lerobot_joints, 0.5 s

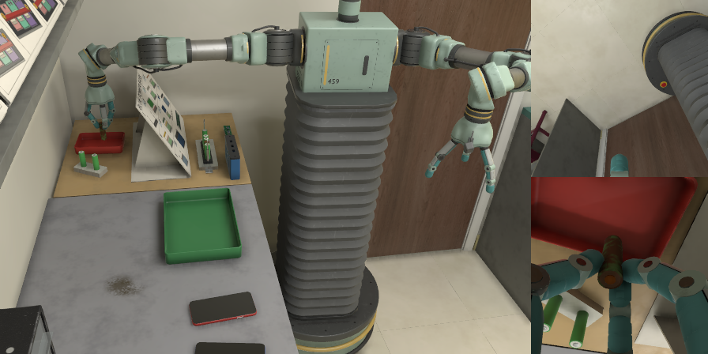R joints 103 74 100 62 51 85 -59, -53 -789 102, 0 0 -100, 18 98 0, 10, tips 0 -22 148, 7 5 146, -7 5 146. L joints 98 36 -86 91 -126 122 -77, 533 198 258, 0 0 -100, 0 -100 0, 142, tips 0 82 147, 71 -41 147, -71 -41 147. Torso joints 482. Base. Camera 1563 -412 929, -83 10 -54, 9 100 3
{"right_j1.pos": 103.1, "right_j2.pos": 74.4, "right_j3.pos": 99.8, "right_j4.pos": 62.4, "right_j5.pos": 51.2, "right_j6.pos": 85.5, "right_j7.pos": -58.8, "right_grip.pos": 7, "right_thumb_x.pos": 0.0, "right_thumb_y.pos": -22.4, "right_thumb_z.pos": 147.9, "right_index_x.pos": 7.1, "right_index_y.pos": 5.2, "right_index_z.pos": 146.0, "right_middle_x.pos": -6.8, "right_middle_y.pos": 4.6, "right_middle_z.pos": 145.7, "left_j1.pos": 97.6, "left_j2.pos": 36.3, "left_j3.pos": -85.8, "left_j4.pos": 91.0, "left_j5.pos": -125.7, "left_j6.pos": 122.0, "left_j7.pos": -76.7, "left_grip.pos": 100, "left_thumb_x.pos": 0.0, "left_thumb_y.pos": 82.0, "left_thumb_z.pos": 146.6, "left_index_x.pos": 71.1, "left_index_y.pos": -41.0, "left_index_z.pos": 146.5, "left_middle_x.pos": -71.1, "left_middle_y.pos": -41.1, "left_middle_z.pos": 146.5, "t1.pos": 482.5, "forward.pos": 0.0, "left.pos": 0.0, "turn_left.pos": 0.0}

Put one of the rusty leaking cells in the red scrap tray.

{"right_j1.pos": 101.4, "right_j2.pos": 74.1, "right_j3.pos": 105.7, "right_j4.pos": 62.6, "right_j5.pos": 51.4, "right_j6.pos": 78.4, "right_j7.pos": -55.0, "right_grip.pos": 0, "right_thumb_x.pos": 0.0, "right_thumb_y.pos": -9.6, "right_thumb_z.pos": 142.9, "right_index_x.pos": 3.0, "right_index_y.pos": -0.8, "right_index_z.pos": 142.9, "right_middle_x.pos": -2.4, "right_middle_y.pos": -3.0, "right_middle_z.pos": 141.7, "left_j1.pos": 97.6, "left_j2.pos": 36.3, "left_j3.pos": -85.8, "left_j4.pos": 90.9, "left_j5.pos": -125.7, "left_j6.pos": 122.0, "left_j7.pos": -76.7, "left_grip.pos": 100, "left_thumb_x.pos": 0.0, "left_thumb_y.pos": 82.0, "left_thumb_z.pos": 146.6, "left_index_x.pos": 71.1, "left_index_y.pos": -41.1, "left_index_z.pos": 146.5, "left_middle_x.pos": -71.1, "left_middle_y.pos": -41.1, "left_middle_z.pos": 146.5, "t1.pos": 482.5, "forward.pos": 0.1, "left.pos": -0.2, "turn_left.pos": 0.0}
